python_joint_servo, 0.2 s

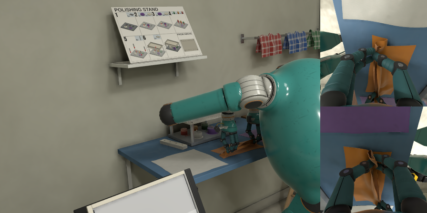R joints 99 47 -87 130 77 -79 -75, 319 -63 29, 0 -1 -100, -100 -1 0, 0, tips 0 -5 142, 12 6 144, -12 8 145. L joints 76 57 -66 140 -108 93 97, 300 130 32, -1 -1 -100, 100 0 -1, 0, tips 0 5 142, 12 -4 144, -12 -7 145. Torso joints 427. Base. Camera -725 1092 558, 84 -50 -21, -52 -85 -7
right.servo_j([1.722, 0.812, -1.513, 2.263, 1.346, -1.384, -1.305])
right.gripper.move(0.000)
right.move_thumb(0.000, -0.005, 0.142)
right.move_index(0.012, 0.006, 0.144)
right.move_middle(-0.012, 0.008, 0.145)
left.servo_j([1.323, 0.989, -1.148, 2.439, -1.886, 1.631, 1.697])
left.gripper.move(0.000)
left.move_thumb(0.000, 0.005, 0.142)
left.move_index(0.012, -0.004, 0.144)
left.move_middle(-0.012, -0.007, 0.145)
torso.move(0.427)
base.move(0.000, 0.000, 0.000)

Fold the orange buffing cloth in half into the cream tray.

right.gripper.move(0.026)
right.move_thumb(0.000, -0.024, 0.146)
right.move_index(0.012, 0.023, 0.146)
right.move_middle(-0.012, 0.023, 0.146)
left.gripper.move(0.026)
left.move_thumb(0.000, 0.024, 0.146)
left.move_index(0.012, -0.023, 0.146)
left.move_middle(-0.012, -0.023, 0.146)
